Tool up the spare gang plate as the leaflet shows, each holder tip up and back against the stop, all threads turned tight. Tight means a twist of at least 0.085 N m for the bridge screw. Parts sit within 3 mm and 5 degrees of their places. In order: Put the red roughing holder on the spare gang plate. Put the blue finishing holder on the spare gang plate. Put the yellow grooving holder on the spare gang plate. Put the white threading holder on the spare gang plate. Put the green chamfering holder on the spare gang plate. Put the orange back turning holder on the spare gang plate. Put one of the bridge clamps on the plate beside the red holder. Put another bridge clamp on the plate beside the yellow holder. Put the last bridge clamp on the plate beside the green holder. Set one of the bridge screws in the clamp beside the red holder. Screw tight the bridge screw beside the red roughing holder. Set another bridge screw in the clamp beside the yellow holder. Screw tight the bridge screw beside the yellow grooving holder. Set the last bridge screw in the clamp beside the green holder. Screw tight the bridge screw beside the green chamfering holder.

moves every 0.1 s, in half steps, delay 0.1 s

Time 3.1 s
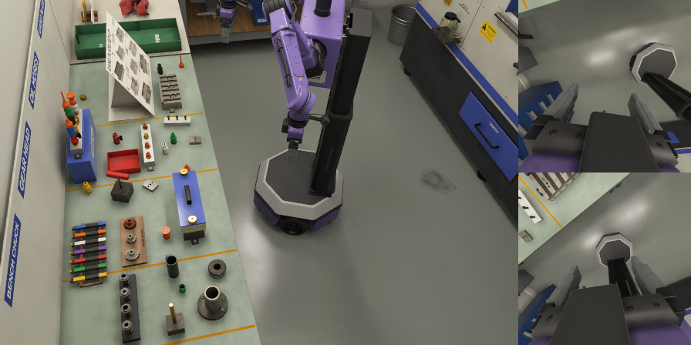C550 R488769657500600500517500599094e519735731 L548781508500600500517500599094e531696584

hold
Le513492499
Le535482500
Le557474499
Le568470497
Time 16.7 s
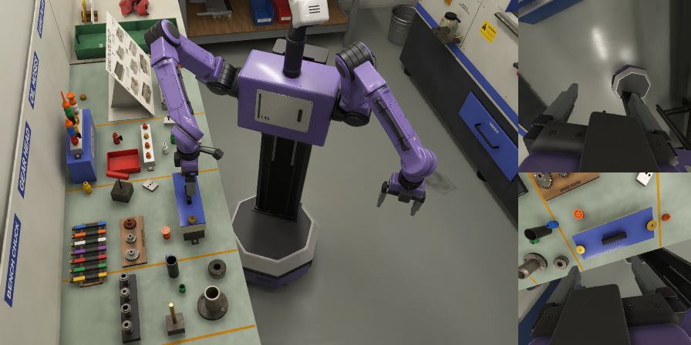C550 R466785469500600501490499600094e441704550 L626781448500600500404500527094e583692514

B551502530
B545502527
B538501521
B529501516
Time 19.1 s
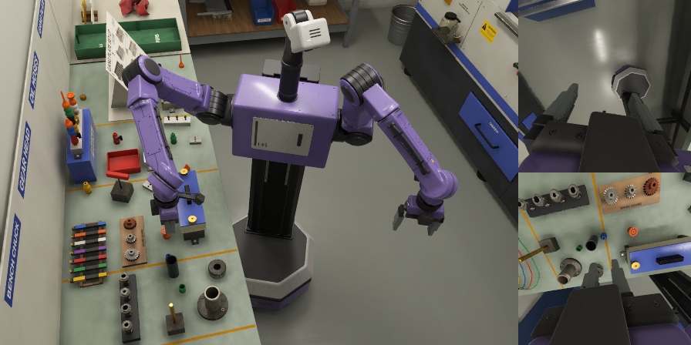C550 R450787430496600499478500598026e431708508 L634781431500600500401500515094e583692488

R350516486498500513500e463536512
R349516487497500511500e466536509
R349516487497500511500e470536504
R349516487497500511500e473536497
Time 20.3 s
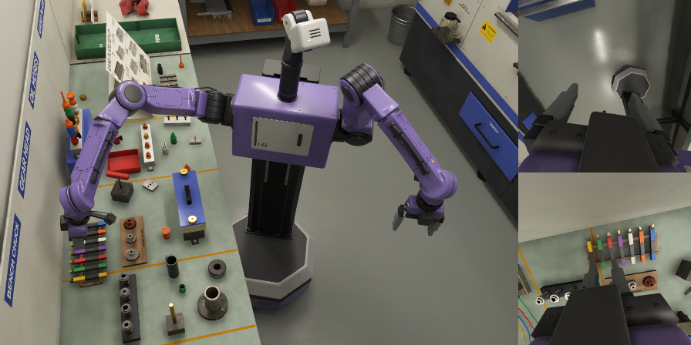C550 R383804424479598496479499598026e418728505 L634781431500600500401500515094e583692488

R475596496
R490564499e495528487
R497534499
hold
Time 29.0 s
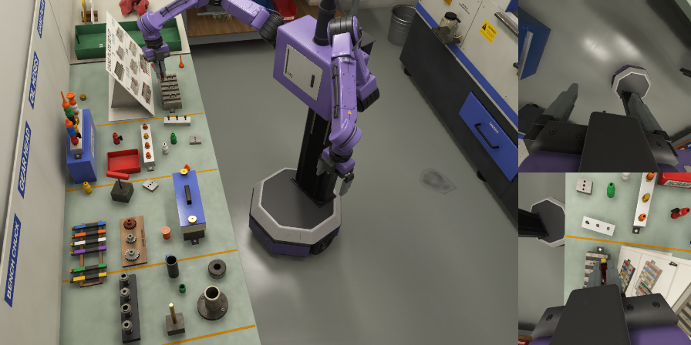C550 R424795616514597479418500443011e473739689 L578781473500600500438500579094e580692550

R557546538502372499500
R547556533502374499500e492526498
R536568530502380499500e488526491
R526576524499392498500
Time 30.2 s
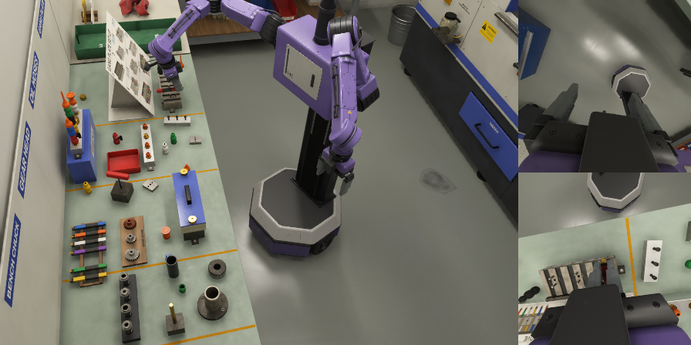C550 R437817626525597506523500403011e471747689 L578781473500600500438500579094e580692550

hold
hold
hold
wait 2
R519512501
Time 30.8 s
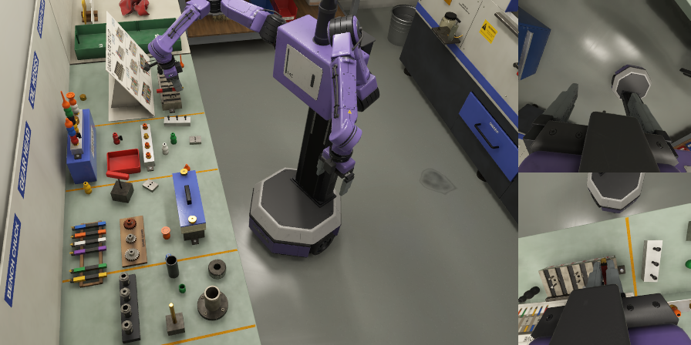C550 R437817626525597506523500403011e471747689 L578781473500600500438500579094e580692550

R533526501
R540544502
R536554502
R523550500
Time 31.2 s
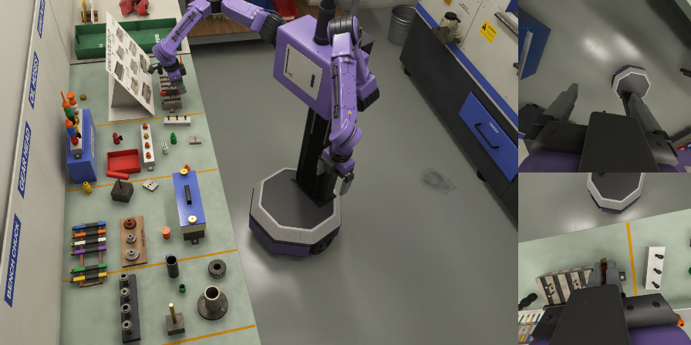C550 R441822626525597506523500403011e472748691 L578781473500600500438500579094e580692550

R512542500
R504530500
R500522500499500503500
R497512499
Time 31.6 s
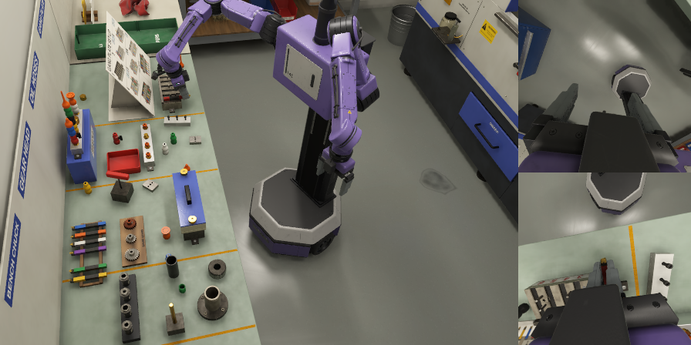C550 R443828626525597506523500403011e472750691 L578781473500600500438500579094e580692550

R495506499
hold
hold
hold
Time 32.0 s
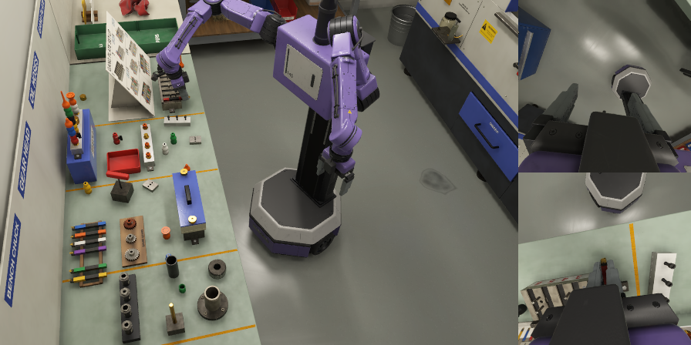C550 R443830626524597506523500403011e472750690 L578781473500600500438500579094e580692550

hold
R500500500500500500510
hold
hold
hold
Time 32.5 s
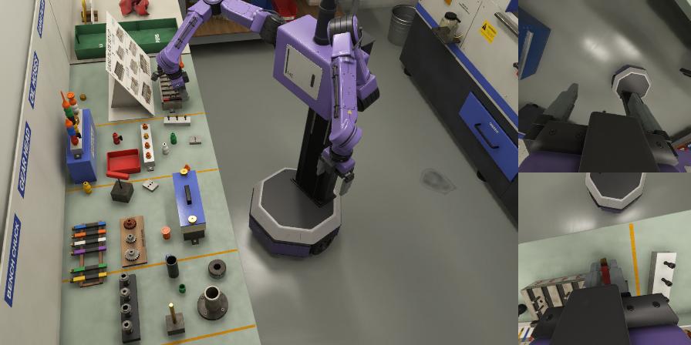C550 R443830626525597506523500403021e472750690 L578781473500600500438500579094e580692550

hold
R500498500
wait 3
R500466500
R500432500500502500500
R496398498501512502500
R494382494499530503500
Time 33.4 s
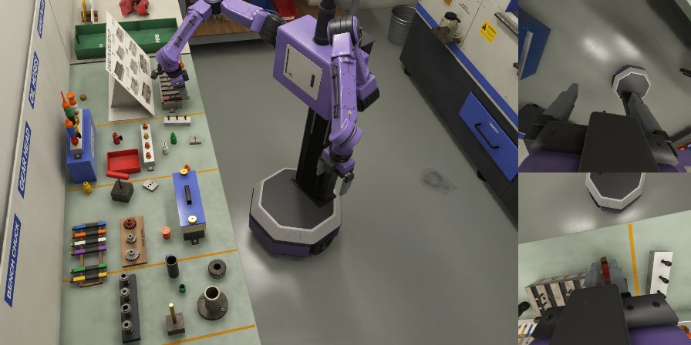C550 R442826626524597506523500403021e472749691 L578781473500600500438500579094e580692550

R485388490500564507500
R476400486501598513500
R464418482505622516500e517490520
R453430479506634515500e510486508
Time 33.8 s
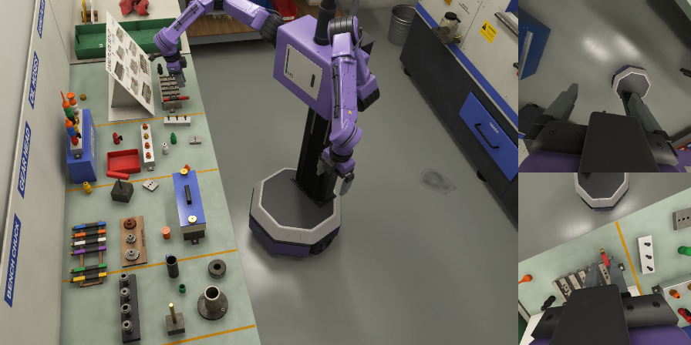C550 R440808625521598499495500400021e475746695 L578781473500600500438500579094e580692550

R444442475508638514500e498476489
R434452474511638515500e491462473
R426462472514640513500e483448452
R417472470517638509500e479440433
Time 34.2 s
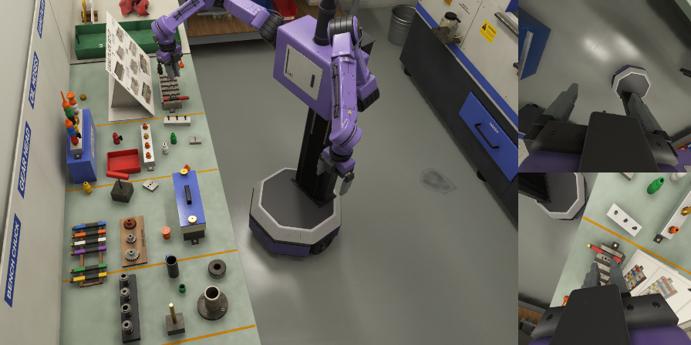C550 R432798621509599492429501430021e476743694 L578781473500600500438500579094e580692550

R416482471516630507500e475440417
R421490472515614505500e477448414
R444496479511578503500
hold
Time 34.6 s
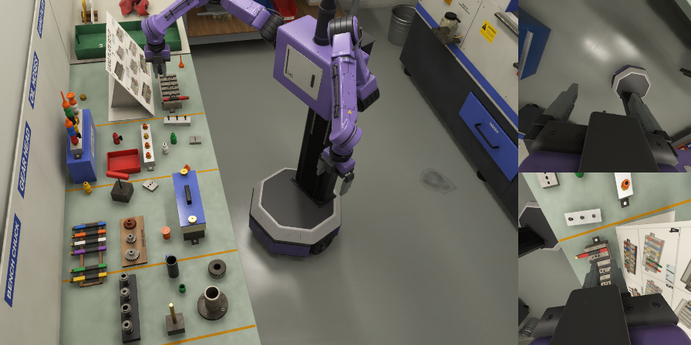C550 R419794617501600498400501495021e472734683 L578781473500600500438500579094e580692550

hold
hold
R500498500498502501500
hold
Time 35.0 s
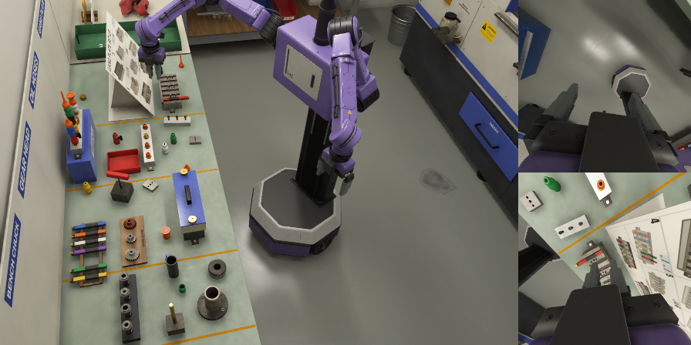C550 R415794615500600500401500513021e471731678 L578781473500600500438500579094e580692550

hold
R500500500500500500500 B503500503
B511500511
B522500524
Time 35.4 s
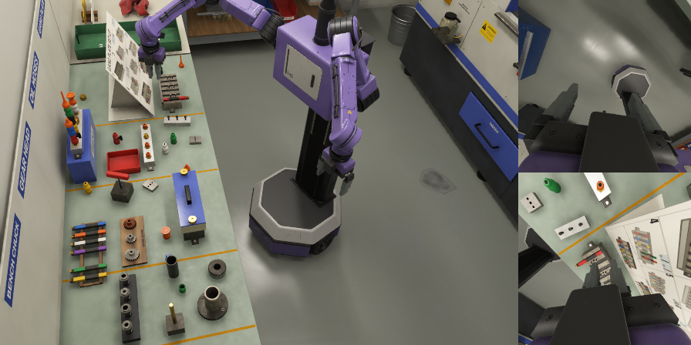C550 R415794615500600500401500513021e470731677 L578781473500600500438500579094e580692550

R496504493 L497504495 B534501537
R496504489 L497506490 B545502548
B554503556
R499500491 B561503563
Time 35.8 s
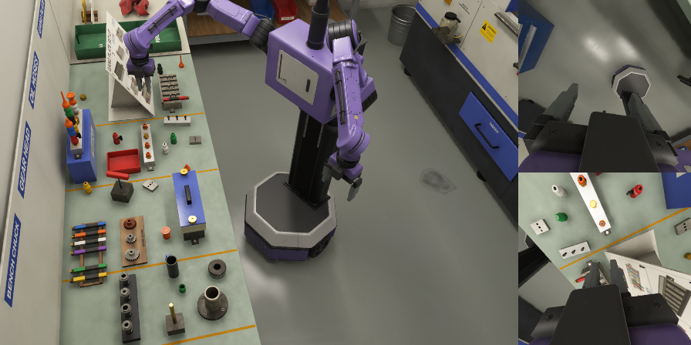C550 R407794589500600499400500503021e455731657 L583781465500600500430500572094e577692541

B565504568
B567504571
R502500496 B566504571
B564504568
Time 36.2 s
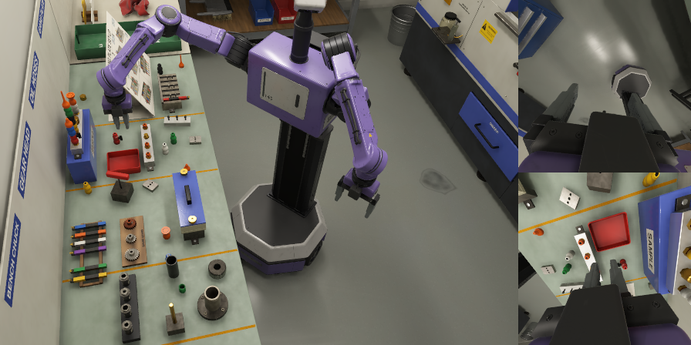C550 R396794535500600500401500483021e430731611 L593781448500600500418500557094e572692522

B559504564
B552503556
B543502545
R501496509 B533502534
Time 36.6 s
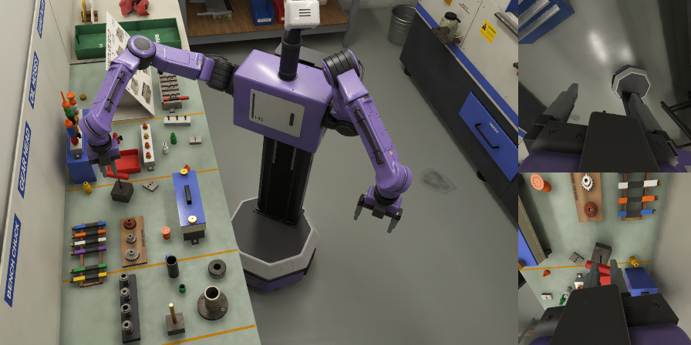C550 R397794482500600500406500465021e416731564 L607782434500600500408500540094e572692504

B522501523
L500496507 B510501510
R499496510 L499496505
hold
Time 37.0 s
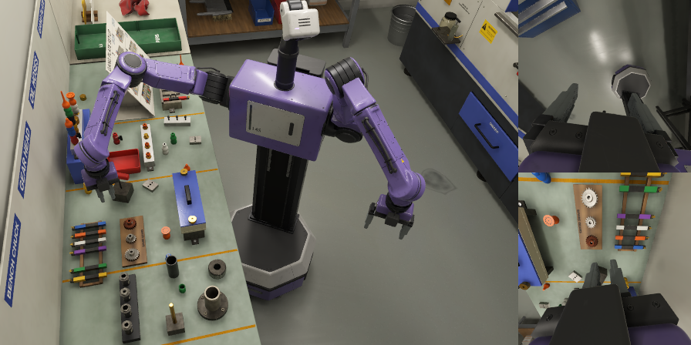C550 R399794462500600500409500458021e412731545 L612782429500600500406500533094e573692496

R499498505
hold
hold
hold
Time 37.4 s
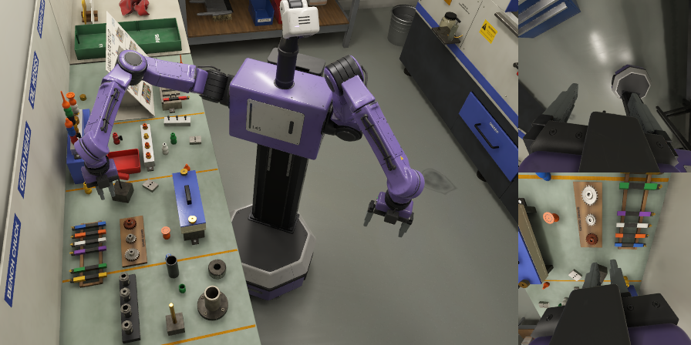C550 R399794464500600500409500458021e412731546 L612781431500600500406500533094e573692496

hold
hold
hold
hold
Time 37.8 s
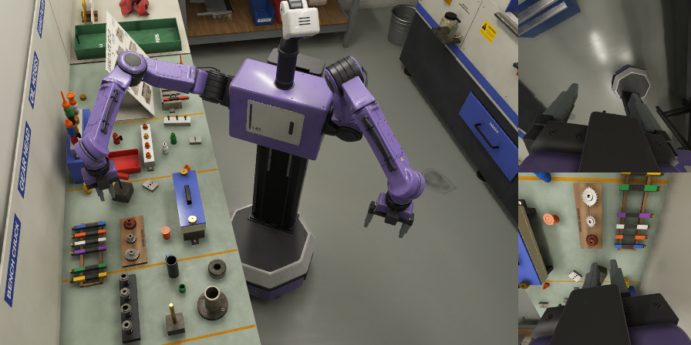C550 R399794463500600500409500458021e412731546 L612781431500600500406500533094e573692496

hold
R475502494495530499505 B500500500
R448504486492564498500
R423510480485598497500
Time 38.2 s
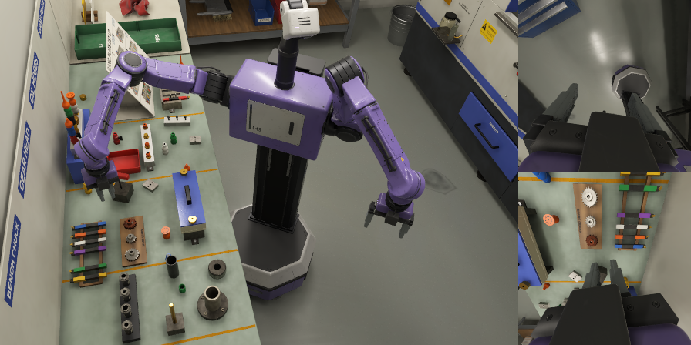C550 R398794463500600499408500461025e412731546 L612781430500600500406500533094e573692496

R412520477483620498500e502502487
R412532477480632502500e502504487
R419542480481636507500e503502485
R428556484481638511500e507498477
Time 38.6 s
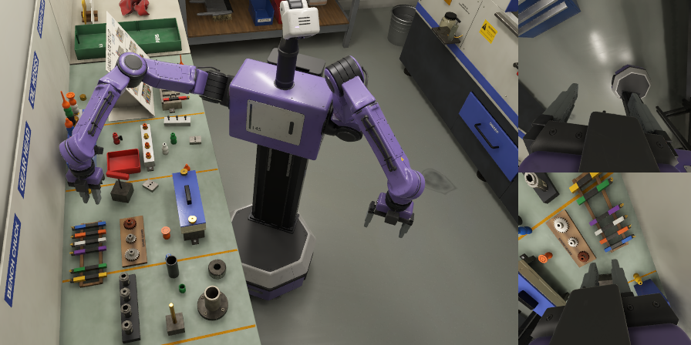C550 R386797459498600491402500518026e413731544 L612781430500600500406500533094e573692496

R437566488483638515500e513494467
R449582493486636515500e520492451
R461590497488626516500e523498436
R477594500492590514500e518508443
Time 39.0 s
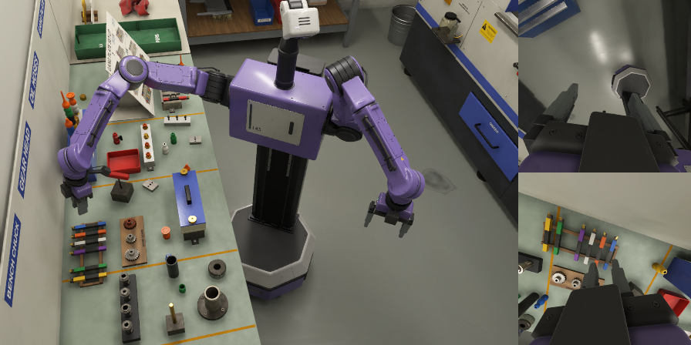C550 R375806457484598489441499581026e414731539 L612781431500600500406500533094e573692496

R488586500e509520456
R496560500498520504500
R498532501
hold
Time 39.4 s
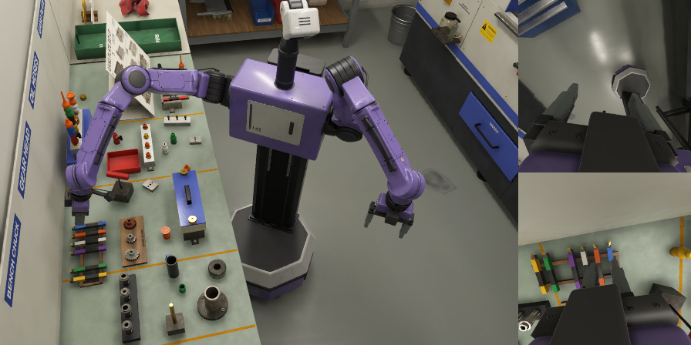C550 R372820457475597494477500597026e417733531 L612781430500600500406500533094e573692496

hold
hold
hold
hold
hold
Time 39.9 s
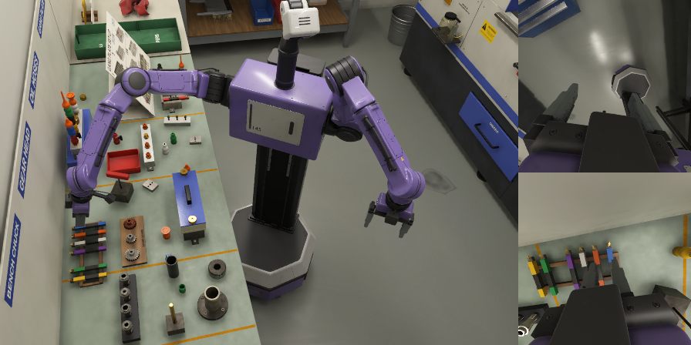C550 R372822457475597494477500597026e416734531 L612781430500600500406500533094e573692496

hold
R489516504
R476532507
R464554510
R461564509
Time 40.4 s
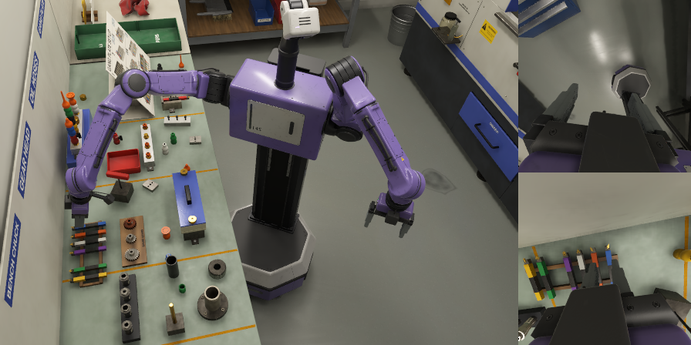C550 R370824458475597494477500597026e416735530 L612781430500600500406500533094e573692496

R472564507501502502500
R484554505
R494534501
R498516501498500501500
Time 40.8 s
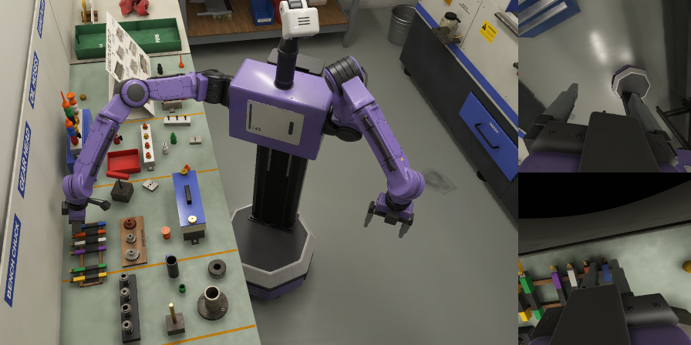C550 R366834459475597495478499598026e416741527 L612781430500600500406500533094e573692496

hold
hold
hold
hold
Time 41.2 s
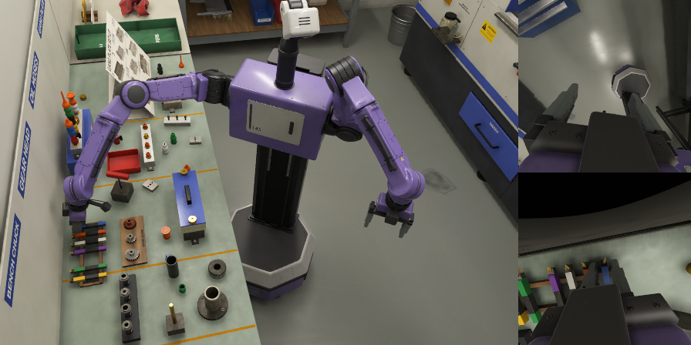C550 R366835459475597494478500598026e416742527 L612781430500600500406500533094e573692496

R502500499500500500474
hold
hold
hold
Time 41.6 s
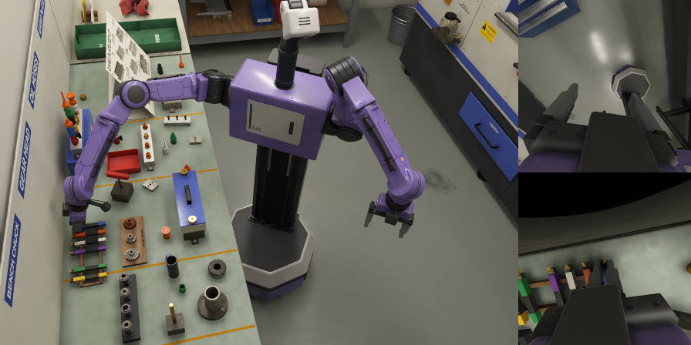C550 R366835459475597494478500598011e416742527 L612781430500600500406500533094e573692496

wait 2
R500470500
R500438500e496474521
R500400500500496500500
R503382501500486500500
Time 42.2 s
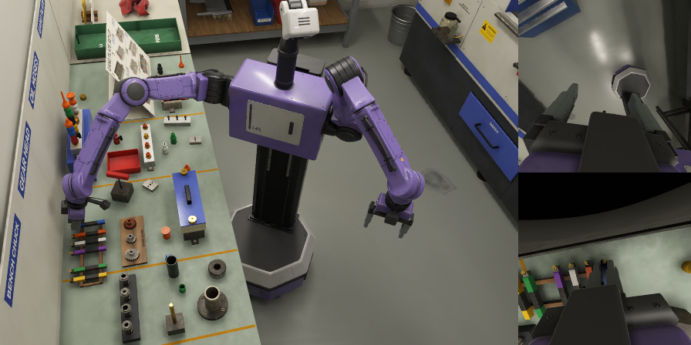C550 R366830459475597494478500598011e416740528 L612781430500600500406500533094e573692496

R507378500500452500500
R513386499502416499500e481474574
R523400500502390499500
R533410501500376500500
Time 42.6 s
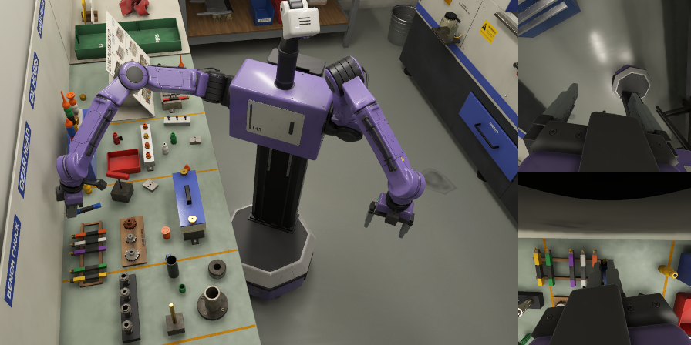C550 R367812459477597488452500588011e414733536 L612781430500600500406500533094e573692496

R544422504500372500500
R558432508500370500500e480522565
R572444511500370500500
R581454515500370500500
